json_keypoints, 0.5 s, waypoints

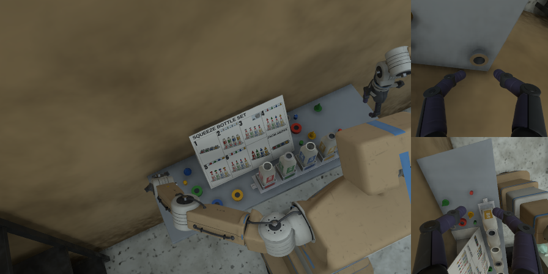R 334 -296 1060, 0 0 -100, -97 26 0, 45, tips 0 -31 146, 0 30 147. L 516 584 837, 48 13 -87, -26 97 0, 47, tips 0 32 146, 0 -31 147. Base. Camera -113 416 2286, 45 -7 -89, -40 -91 -13
{"right": {"points": [333.4, -295.6, 1180.3, 364.8, -304.2, 1060.3, 302.5, -287.5, 1060.2], "thumb": [0.0, -30.9, 146.2], "index": [0.0, 30.2, 146.9]}, "left": {"points": [458.2, 568.3, 940.9, 507.6, 616.2, 837.0, 524.8, 551.1, 837.0], "thumb": [0.0, 32.4, 145.9], "index": [0.0, -31.5, 146.8]}, "base": [0.0, 0.0, 0.000]}

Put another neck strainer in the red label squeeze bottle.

{"right": {"points": [333.5, -295.5, 1180.3, 364.6, -304.1, 1060.3, 302.6, -287.5, 1060.2], "thumb": [0.0, -31.0, 146.2], "index": [0.0, 30.3, 146.8]}, "left": {"points": [457.9, 567.6, 909.6, 507.5, 615.4, 805.8, 524.7, 550.5, 805.8], "thumb": [0.0, 32.5, 146.0], "index": [0.0, -31.2, 146.9]}}
